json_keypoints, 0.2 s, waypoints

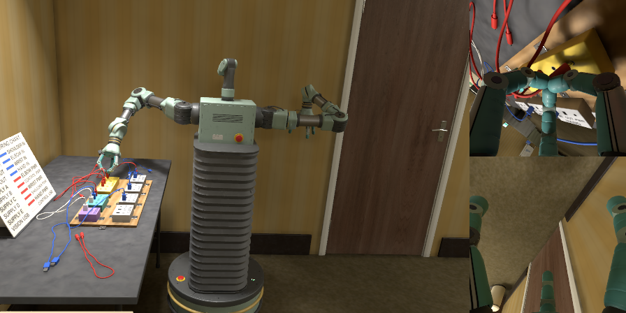R 232 -475 273, 0 0 -100, 100 0 0, 142, tips 0 -82 147, 71 41 147, -71 41 147. L -56 582 84, -57 12 -81, 80 -11 -59, 1, tips 0 9 130, 8 -1 134, -8 -2 134. Base. Camera -1876 145 719, 96 -10 -27, -9 -99 7
{"right": {"points": [232.0, -474.6, 393.2, 150.6, -474.6, 273.5, 312.7, -474.4, 273.0], "thumb": [0.0, -81.8, 146.7], "index": [70.7, 40.8, 146.7], "middle": [-70.7, 40.8, 146.7]}, "left": {"points": [13.4, 567.7, 180.8, -47.2, 581.3, 77.6, -63.9, 583.7, 89.8], "thumb": [0.0, 8.8, 130.2], "index": [8.1, -1.3, 134.5], "middle": [-8.1, -2.2, 134.1]}, "base": [0.0, 0.0, 0.000]}

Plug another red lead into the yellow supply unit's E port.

{"right": {"points": [231.9, -474.2, 393.3, 150.5, -474.5, 273.6, 312.6, -474.3, 273.1]}, "left": {"points": [19.4, 568.1, 179.5, -41.5, 581.6, 76.5, -57.5, 583.9, 88.2], "thumb": [0.0, 5.4, 128.3], "index": [-5.7, 3.2, 125.1], "middle": [4.9, 3.1, 124.9]}, "base": [0.0, 0.1, 0.000]}
